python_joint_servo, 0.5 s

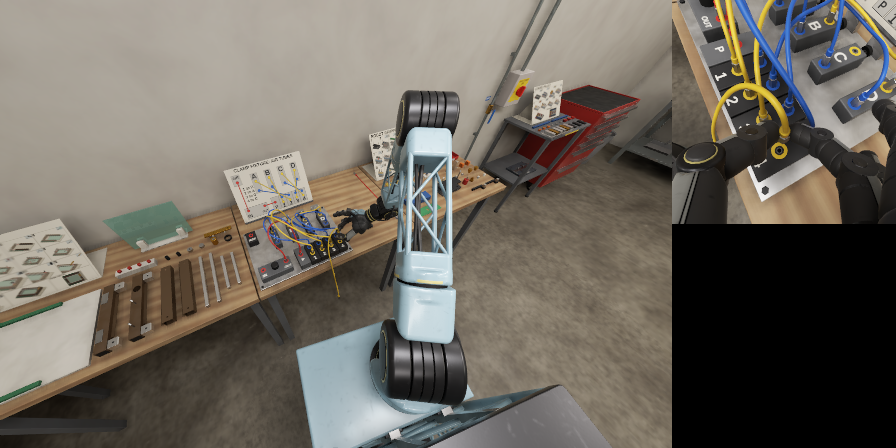R joints 23 51 0 113 75 48 -72, 676 -43 981, 27 66 -70, 94 -34 5, 6, tips 0 -16 175, 30 94 176, 0 14 177, -30 94 176. Torso joints 687. Base. Head -17 49. Camera 15 180 1836, 63 -20 -75, -30 -96 0
arm.servo_j([0.395, 0.896, -0.004, 1.966, 1.305, 0.842, -1.255])
arm.gripper.move(0.006)
arm.move_thumb(0.000, -0.016, 0.175)
arm.move_index(0.030, 0.094, 0.176)
arm.move_middle(0.000, 0.014, 0.177)
arm.move_ring(-0.030, 0.094, 0.176)
torso.move(0.687)
base.move(0.000, 0.000, 0.000)
head.move(-0.301, 0.850)

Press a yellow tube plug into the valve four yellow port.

arm.servo_j([0.407, 0.919, 0.001, 1.957, 1.310, 0.845, -1.275])
arm.gripper.move(0.000)
arm.move_thumb(0.000, 0.005, 0.165)
arm.move_middle(0.000, -0.022, 0.157)
arm.move_ring(-0.030, 0.095, 0.177)
head.move(-0.298, 0.850)
